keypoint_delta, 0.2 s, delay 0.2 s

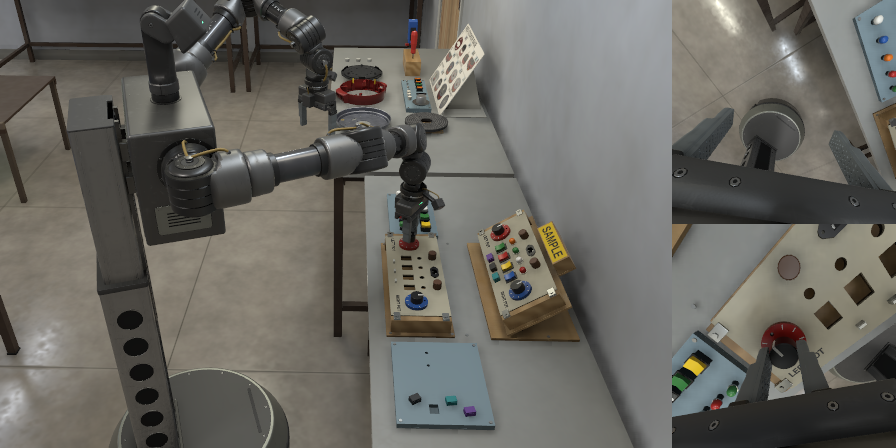R 206 984 1470, 0 100 0, -53 0 -85, 29. L -52 800 1764, 0 100 0, 71 0 -70, 110. Camera 1069, 0 54 84, 100 0 0

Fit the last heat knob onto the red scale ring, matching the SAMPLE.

R500508501484501476515501523 L500500500
